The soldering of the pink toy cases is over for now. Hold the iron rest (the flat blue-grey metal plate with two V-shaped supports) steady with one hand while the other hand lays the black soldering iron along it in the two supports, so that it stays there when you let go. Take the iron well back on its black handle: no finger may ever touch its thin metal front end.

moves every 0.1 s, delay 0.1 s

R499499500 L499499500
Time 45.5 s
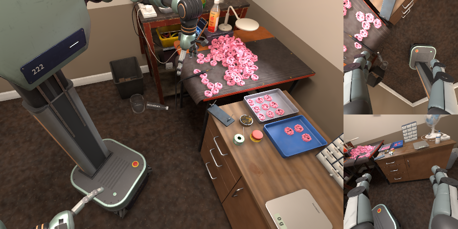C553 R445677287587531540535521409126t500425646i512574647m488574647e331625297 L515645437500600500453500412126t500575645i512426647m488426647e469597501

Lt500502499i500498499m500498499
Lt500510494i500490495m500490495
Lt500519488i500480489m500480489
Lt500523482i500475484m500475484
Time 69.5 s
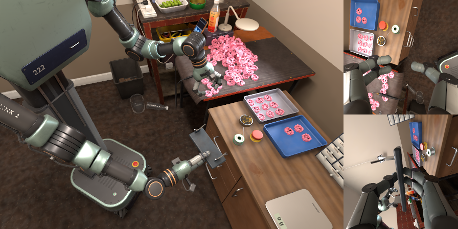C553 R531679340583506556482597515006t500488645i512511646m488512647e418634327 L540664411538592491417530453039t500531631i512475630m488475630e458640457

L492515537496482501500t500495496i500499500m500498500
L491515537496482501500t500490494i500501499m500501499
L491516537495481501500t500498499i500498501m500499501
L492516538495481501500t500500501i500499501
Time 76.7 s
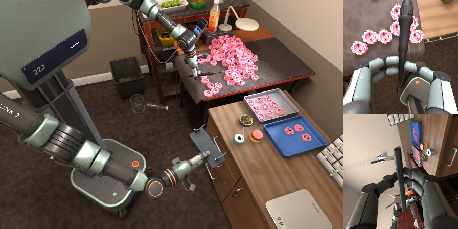C553 R531679340583506556482597515006t500488645i512511646m488512646e418634327 L533694468529596498500498400008t500515629i512490631m488489630e453603506

L506481453498514502500
L506481453498514502500
L506481452498513501500
L505481453498513501500
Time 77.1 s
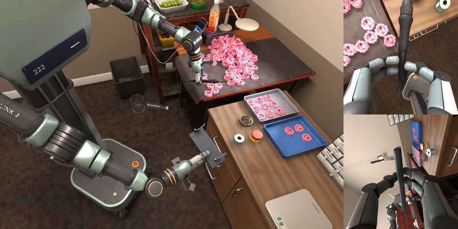C553 R531679340583506556482597515006t500488645i512511646m488512646e418634327 L536687448525596490480495402008t500515629i512490631m488489630e455615497

L506481452499513502500
L506481453499513502500
L506481452498513501500
L505481453498513501500
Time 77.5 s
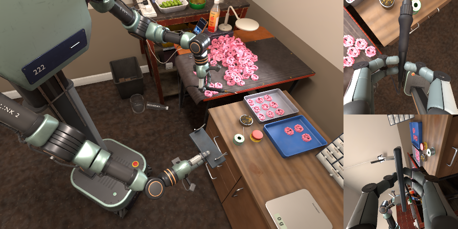C553 R531679340583506556482597515006t500488645i512511646m488512646e418634327 L540680428520597483461492408008t500515629i512490631m488489630e459628481

L505481454499513502500
L505481453499514502500
L505482453498513501500
L506481453498513501500
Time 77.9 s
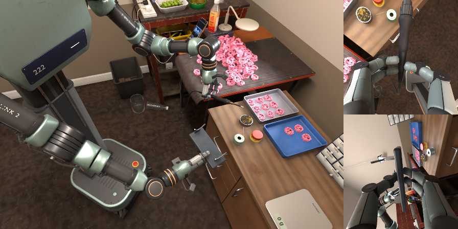C553 R531679340583506556482597515006t500488645i512511646m488512646e418634327 L543672407513597478444489418008t500515629i512490631m488489630e466635460

L506481453498513501500
L505481454499513502500
L505481453499513502500
L506481452498513501500
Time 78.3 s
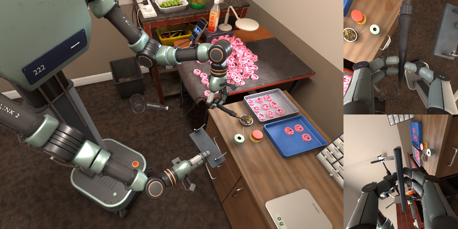C553 R531679340583506556482597515006t500488645i512511646m488512646e418634327 L546664384505596473427485433008t500515629i512490631m488489630e475633433

L503483454499512501500
L495485454500511502500
L484490456502509503500
L471498463505506504500
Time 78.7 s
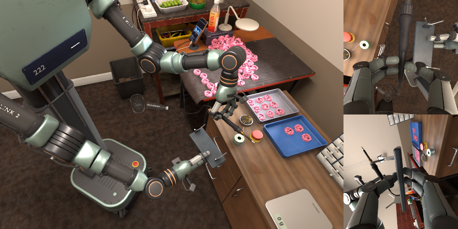C553 R532679340583506556482597515006t500488645i512511646m488512646e417634327 L546659367498596473419482445008t500515629i512490631m488489630e479627419

L462504471507502505500
L462506478507500505500
L470505484505500503500
L484502492503500502500
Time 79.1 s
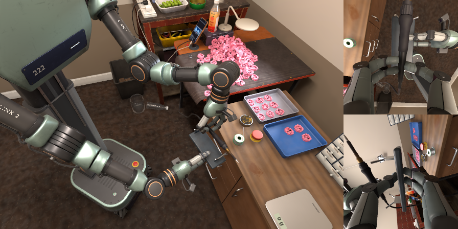C553 R531679340583506556482597515006t500488645i512511646m488512646e417634327 L532661355490598482418482446008t500515629i512490631m488489630e472626405

L494500498501500501500
hold
hold
hold
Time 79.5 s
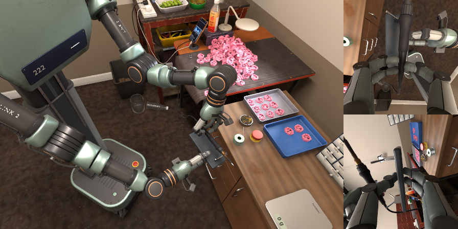C553 R531679340583506556482597515006t500488645i512511646m488512646e417634327 L530661353489598484418482445008t500515629i512490631m488489630e470626402

hold
hold
L499499501t500488494i500512493
hold
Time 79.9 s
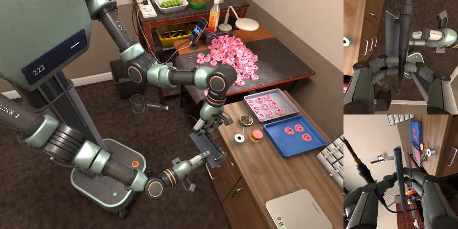C553 R531679340583506556482597515006t500488645i512511646m488512646e417634327 L530661353489598484418482446008t500515629i512490631m488489630e470626402

hold
hold
L498499500t500487492
R498500500e503501498 L498501500
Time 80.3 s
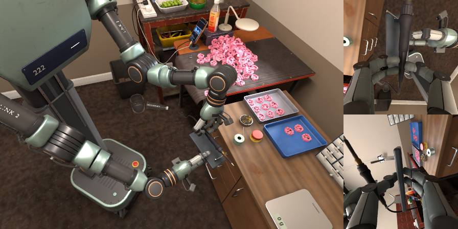C553 R531679340583506556482597515006t500488645i512511646m488512646e417634327 L530661354489598484418482446008t500515630i512490630m488490630e470626403

R498506500e502507498 L498507500e502507499
R498513500e502514499 L499514501e502514500
R499519501e504517497 L499520501e502519500
R499524501e508515494 L499525500e501521500
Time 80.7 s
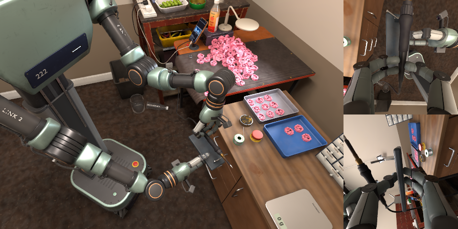C553 R531684340583506556482597515006t500488645i512511646m488512646e418637327 L530666354489598484418482445008t500515630i512490630m488490630e470630403

R499524500e508515495 L499525500e501521500
R498520500e503518497 L499521500e502520500
R498517501e501520499 L498518501e502519500
R498517501e501519499 L498517501e502518499
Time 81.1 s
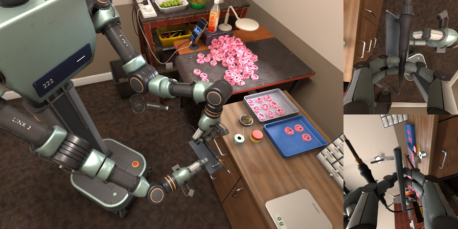C553 R531695340583506556482597515006t500488645i512511646m488512646e419645326 L530677353489598484418482446008t500515630i512490630m488490630e470640403

R499517501e502520499 L498518501e502519499
R499517500e501520499 L499518500e502519499
R498518500e502519499 L499519500e502519499
R498518500e502518498 L499519500e502518500
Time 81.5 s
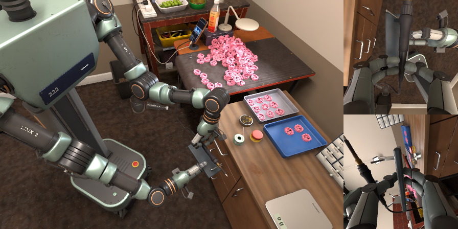C553 R531704340583506556482597515006t500488645i512511646m488512646e419655326 L529686354489598484418482445008t500515630i512490630m488490630e470649403

R498517500e502519499 L499518500e502519499
R499513501e498523502 L499514500e503518499
R499506501e496519503 L499507501e503513499
hold
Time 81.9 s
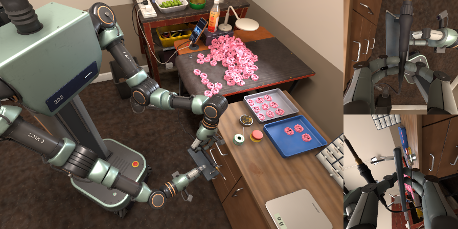C553 R532711340583506556482597515006t500488645i512511646m488512646e418666327 L530694353489598484418482446008t500515630i512490630m488490630e470659403

hold
L498499500
Lt500486491m500509495
hold
